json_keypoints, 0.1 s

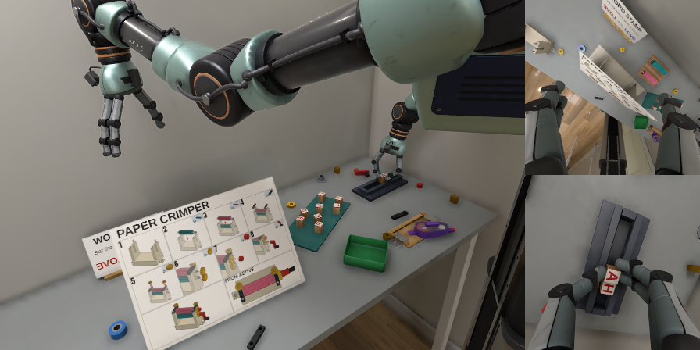R 175 -597 856, 22 15 -96, 95 -27 18, 14, tips 0 -17 146, 12 12 146, -12 16 146. L 639 39 1239, 0 0 -100, 0 -100 0, 126, tips 0 75 145, 12 -74 147, -12 -74 147. Base. Camera 132 526 1472, 37 -79 -48, -92 -38 -9
{"right": {"points": [148.5, -615.7, 971.3, 159.0, -592.8, 852.7, 191.0, -601.8, 858.7], "thumb": [0.0, -16.9, 145.6], "index": [11.5, 11.9, 145.7], "middle": [-11.5, 16.0, 146.5]}, "left": {"points": [639.0, 39.2, 1358.8, 638.7, -33.6, 1238.7, 638.7, 112.5, 1239.0], "thumb": [0.0, 75.1, 145.4], "index": [11.5, -74.1, 146.5], "middle": [-11.5, -74.1, 146.5]}, "base": [0.0, 0.0, 0.000]}

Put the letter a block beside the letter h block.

{"right": {"points": [148.0, -616.9, 966.9, 165.1, -596.0, 849.5, 184.1, -601.3, 853.1], "thumb": [0.0, -9.9, 143.6], "index": [11.5, 8.9, 144.7], "middle": [-11.5, 8.0, 144.5]}, "left": {"points": [638.7, 39.3, 1358.9, 638.6, -33.5, 1238.8, 638.5, 112.6, 1239.0]}, "base": [0.0, 0.1, 0.000]}
